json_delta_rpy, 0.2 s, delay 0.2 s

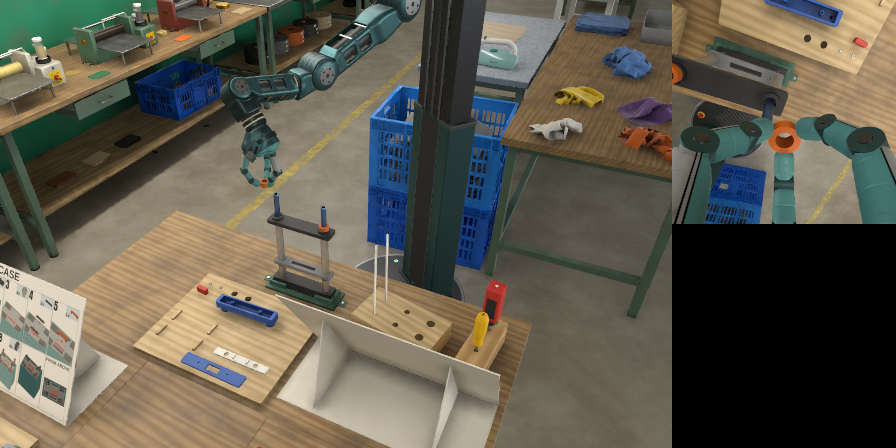R 599 235 389, 0 0 -100, 47 -88 0, 23, tips 0 -19 152, 18 10 152, -18 10 152. Base. Camera 921 1495 1166, -31 -75 -59, -92 40 -2

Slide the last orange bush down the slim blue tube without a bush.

{"arm": {"position": {"x": 0.0, "y": 0.9, "z": -2.4}, "grip": 0.06, "index": {"index_x": 0.0, "index_y": 0.0, "index_z": -1.0}}}
